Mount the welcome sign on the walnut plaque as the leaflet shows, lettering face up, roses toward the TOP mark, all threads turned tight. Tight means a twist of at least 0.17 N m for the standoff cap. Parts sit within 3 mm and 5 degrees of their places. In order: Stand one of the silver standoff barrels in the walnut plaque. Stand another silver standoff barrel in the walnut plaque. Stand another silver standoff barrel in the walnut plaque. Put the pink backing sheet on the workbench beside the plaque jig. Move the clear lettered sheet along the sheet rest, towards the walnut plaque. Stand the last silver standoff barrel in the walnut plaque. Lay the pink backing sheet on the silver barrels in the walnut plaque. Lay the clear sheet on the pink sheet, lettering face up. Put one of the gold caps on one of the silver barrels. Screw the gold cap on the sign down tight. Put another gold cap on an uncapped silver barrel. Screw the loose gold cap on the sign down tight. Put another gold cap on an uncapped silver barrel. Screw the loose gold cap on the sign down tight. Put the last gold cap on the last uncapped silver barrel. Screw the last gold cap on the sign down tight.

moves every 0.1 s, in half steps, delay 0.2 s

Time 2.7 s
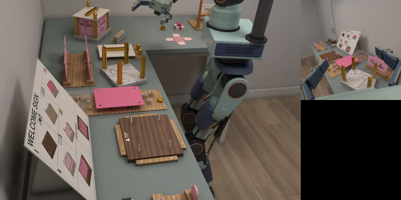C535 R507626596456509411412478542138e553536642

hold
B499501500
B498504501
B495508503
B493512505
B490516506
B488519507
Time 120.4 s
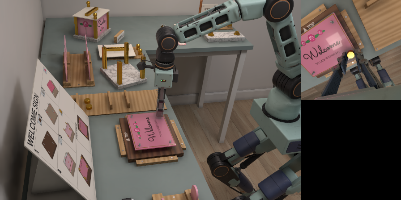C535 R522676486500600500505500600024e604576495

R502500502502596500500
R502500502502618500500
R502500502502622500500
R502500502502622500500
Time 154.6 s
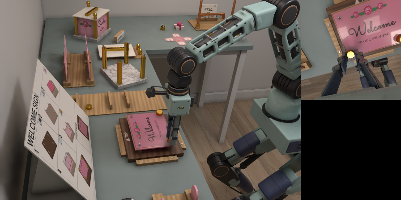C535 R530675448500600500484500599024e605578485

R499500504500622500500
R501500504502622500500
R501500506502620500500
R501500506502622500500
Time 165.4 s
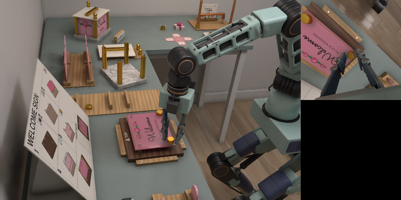C535 R530675448500600500593500463032e610579474

R500500500498380500500
R500500500500380498500e492498517
R500500500500378498500
R500500500500380500500
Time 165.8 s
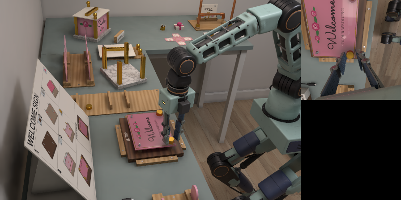C535 R530675448500600500587500549032e607578479

R500500500500380500500
R500500500500382498481
R500500500500410498500e494500509
R500500500500460500500
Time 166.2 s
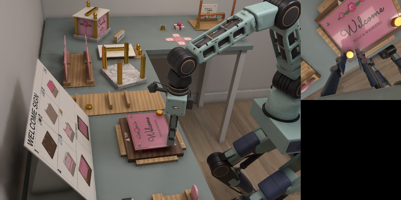C535 R530675448500600500516500599032e605578484

hold
hold
R502500502500532500500
R502500502500580500500
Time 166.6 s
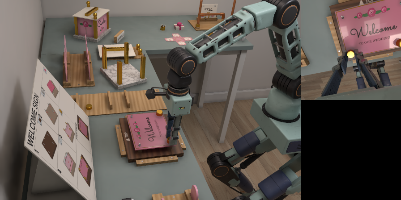C535 R530675448500600500475500597023e605578485

R501500504500612500500
R501500504500624500500
R501500504500624500500
R501500504502624500500e512504474
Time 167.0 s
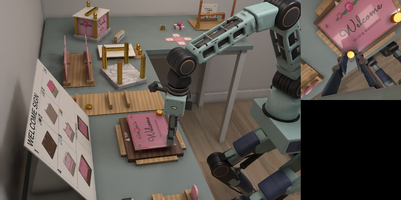C535 R530675447500600500534500594023e605578483

R501500504502622500500
R501500506502622500500
R503500507502622500500
R503498507502624500500
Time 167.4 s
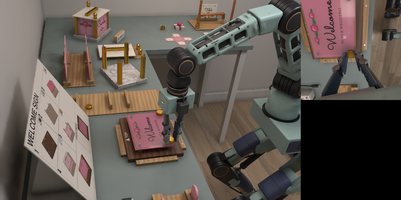C535 R530676447500600499595500532023e607578478

R503498507502624500500e514506472
R505498507502624500500
R505498507502624500500
R505498505502622500500
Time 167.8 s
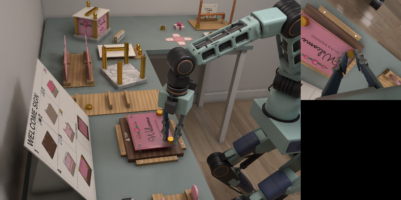C535 R530676447500600499583500445023e609579474

R505498505502622500500e513510468
R505498505500622500500
R505498505500622500500
R505498503500622498500
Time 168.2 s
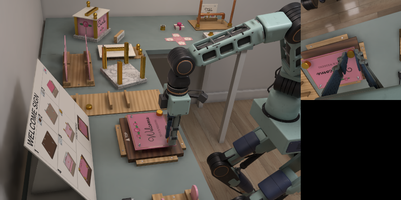C535 R530676447499600499520499402023e612581468

R505498503500622498500e512518464
R505498503502624500500
R505496503502622500500
R505496503500622500500
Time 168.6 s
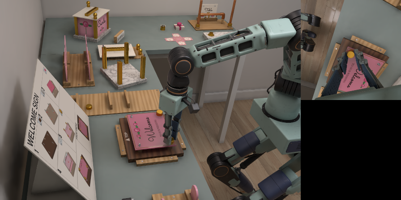C535 R530676448500600499427499431023e614584462

R506496501500622500500e512524464
R504496501502622500500
R504496501502592500500
R504496501502542500500
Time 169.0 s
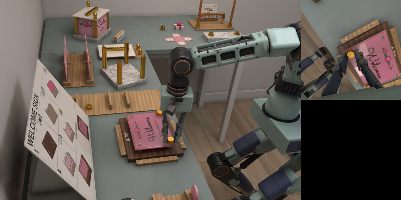C535 R530676448500600499400500502023e616588455

hold
hold
R503496503500502500510
R503496503500502500508
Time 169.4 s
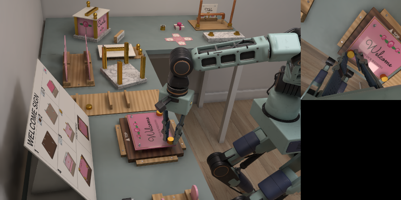C535 R530676448500600500409500542023e616591451

hold
R500498498
R500500498500490500500
R500500500500446500500
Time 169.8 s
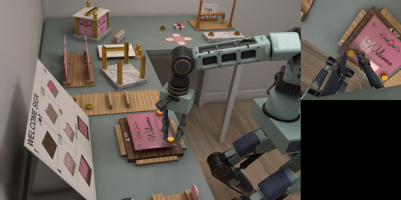C535 R530675448500600500409500542031e617591451

R498500502500404500500
R500500500500384498500e494478529
R500500500500382498500
R500500498500380498500
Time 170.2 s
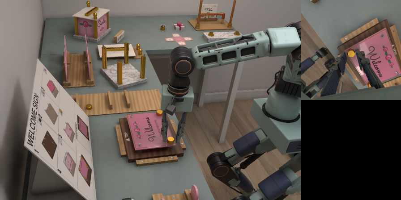C535 R530675448500600500400500495031e616588455

R500498500498384500500
R500500500498382500500e492486529
R500500502500380498500
R500500500500382498500
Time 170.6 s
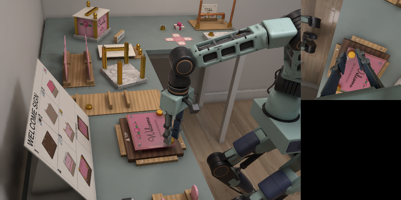C535 R530675448500600500441499419031e614584462

R498500500500382498500
R500500500500382500500
R500500498500380500500e493490523
R500498500500382498500
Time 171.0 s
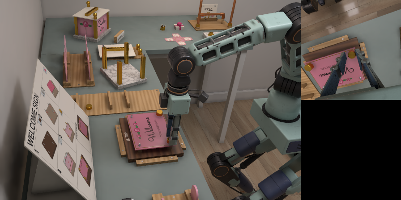C535 R530675448500600500515500401031e612581468

R500502500500382498500
R500502500500384498500
R500500500500382498500
R500500500498382498500e492496519
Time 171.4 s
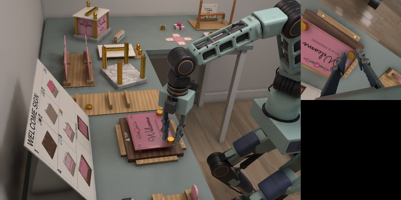C535 R530676448500600500586500449031e610579473

R500500500498382500500
R500500498500380500500
R500500500500392498481
R500500500500436498500
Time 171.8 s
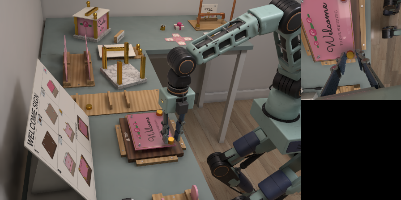C535 R530676448500600500594500535031e608578478

R500500500500478500500
hold
R503500503500512500500
R503500503500556500500
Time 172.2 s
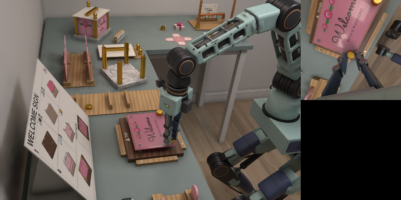C535 R530675448500600500564500577023e606578481

R503500503500600500500
R503500503500620500500e514504474
R503498503500622500500
R503498503500622500500
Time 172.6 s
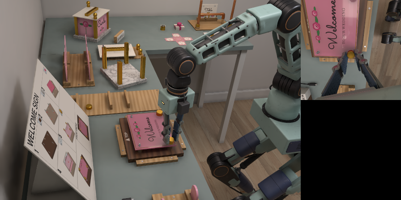C535 R530676448500600500593500538023e607578479

R503498503500622500500
R503498503502622500500
R503498503502622500500e513508470
R503498503502624500500
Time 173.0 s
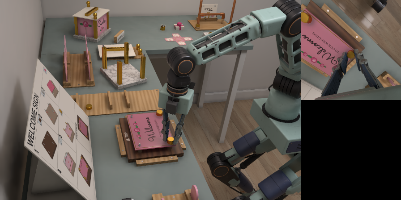C535 R530676448500600499593500462023e609579474

R503498503502620500500
R503498503502620500500
R503498503502624502500e515512466
R503498505502622502500
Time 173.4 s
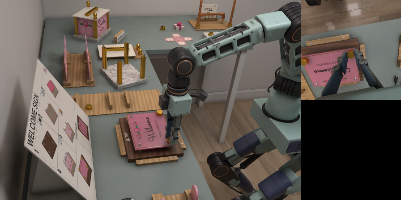C535 R530676448500600499518499402023e611581469

R503496505500622500500
R503496505500624500500
R503496505502624500500e512520462
R503496505502620500500
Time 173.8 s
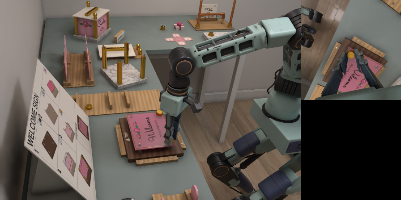C535 R530676447500600499435499424023e614583463

R503496505502622500500
R503496505502624502500
R505496505502612502500e511524466
R505496505502568500500
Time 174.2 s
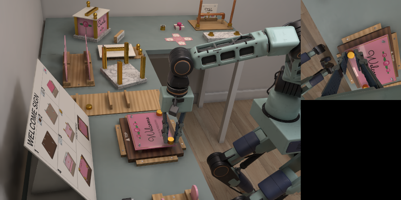C535 R530676447500600499400500502023e615588456

R504496501500526498500
hold
R502496500500504500500
R502496500500504500514
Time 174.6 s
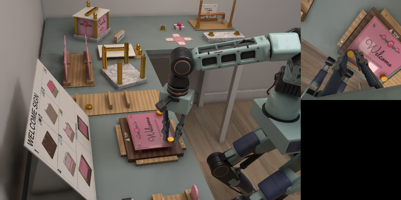C535 R530676448500600500409500542024e617591451

hold
R502496500500502500500
R500500498
R500498500500496500500
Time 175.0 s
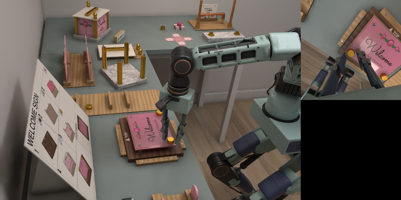C535 R530675448500600500410500543038e617591451

R498484500502480502500
R495470503503458505500
R488466510505436507500
R473472521509418508500
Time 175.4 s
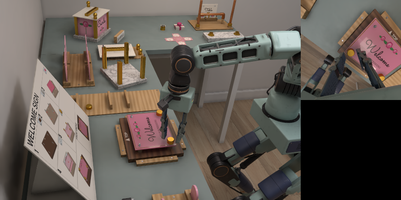C535 R530673448499600501405499533038e617590452

R458484534513404507500e484488525
R448496542517396506500e477492524
R443502545517392508500e475490529
R441500545517392508500
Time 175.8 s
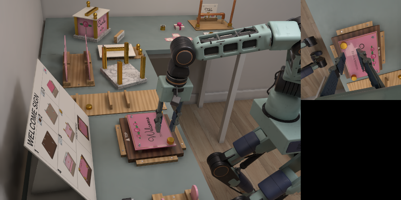C535 R525668452492600504403493479038e617586458

R443500545517394508500
R441500545519392508500
R443498547523392507500
R441498547530392504500
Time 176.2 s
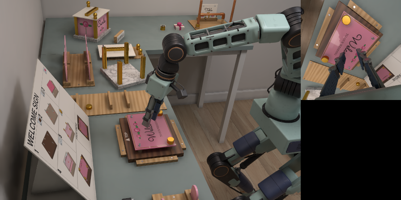C535 R511669464480598506457497410038e611583465

R441500547534394503500
R441502547538398504500e473504523
R439500548538398506500e476502526
R441500547538398506500
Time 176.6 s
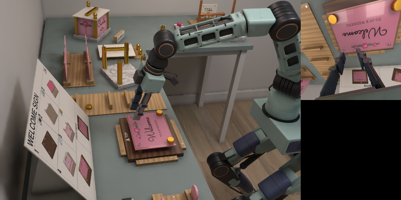C535 R498669474471595508535519408038e604582474

R440500549540396504500
R441500545542398505500
R444506543544402503500
R448510542551404503500
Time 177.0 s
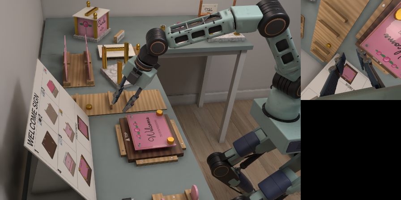C535 R486669483461592509582539457038e598583481

R450514541555406502500
R453516539557408502500
R451518539559406502500e478512526
R454518535554412503500
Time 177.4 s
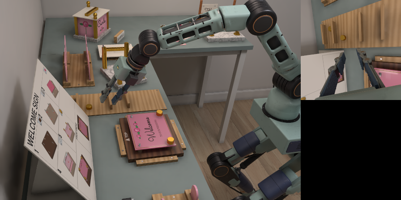C535 R473671493451587511580539546038e592585490

R461516530549422502500
R467512528540436503500
R476508517530454502500
R485506513520468502500
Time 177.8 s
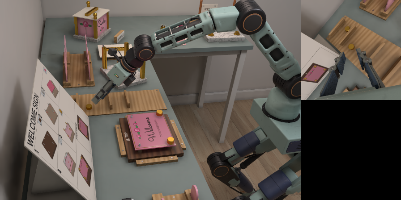C535 R465674500443582511540515591038e587588497

hold
R499500504502496500500
R500500498
hold
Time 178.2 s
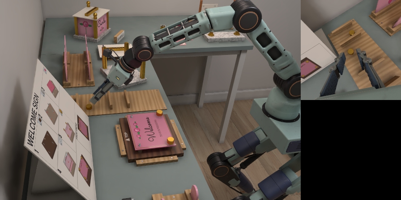C535 R461675503439579509516500599038e585589501

hold
R498502500
R489512502
R481526502
R479532502
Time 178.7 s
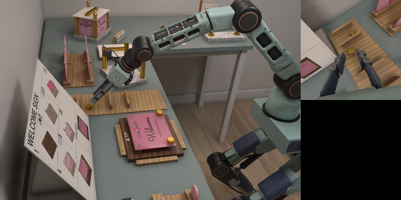C535 R461676503439579509515500599038e585589501

R479532502
R481528502
R484526501
R490514500
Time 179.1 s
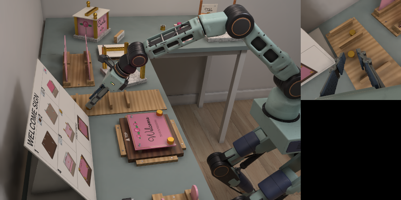C535 R456682504440579510516500599038e580594501

hold
hold
R500498500500500500474
hold
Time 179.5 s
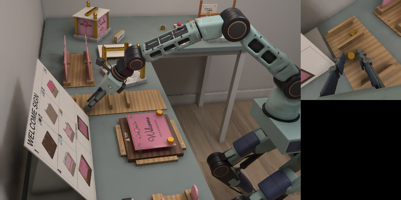C535 R454685504440579510516500599038e578597502

hold
hold
hold
hold
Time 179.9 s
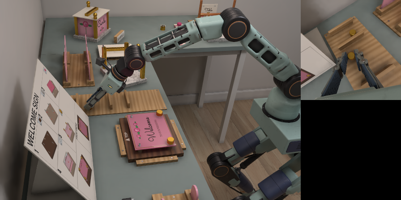C535 R454685504440579509516500599024e578597502

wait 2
R502472498
R509442498
R526422491500498500500
R544426485500496500500
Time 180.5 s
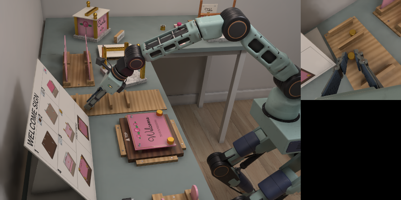C535 R454683504440579509516500599024e578596502

R567450472500494500500
R586480461500492498500e571442485
R593496457500492498500
R595500459500492498500
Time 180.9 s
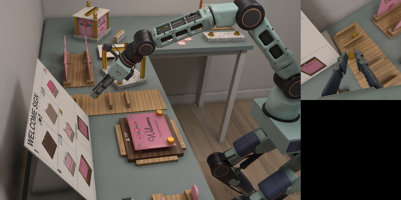C535 R461669501439579508513500599024e589585502

R592500460500492498500
R593500459500492498500
R593500459500492498500
R588502462500492498500
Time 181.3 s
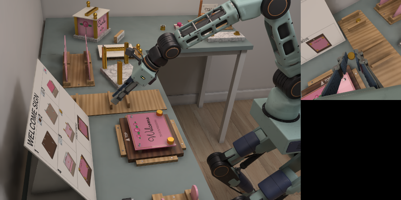C535 R484668491439579504506500600024e605574499

R570500470498492500500
R548500478
R525502489500498498500
hold
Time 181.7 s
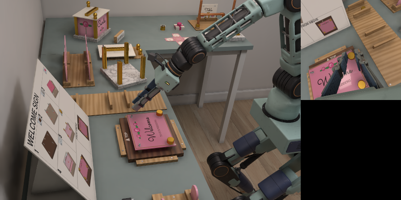C535 R502668483438578500500500600024e619568499

hold
hold
hold
hold
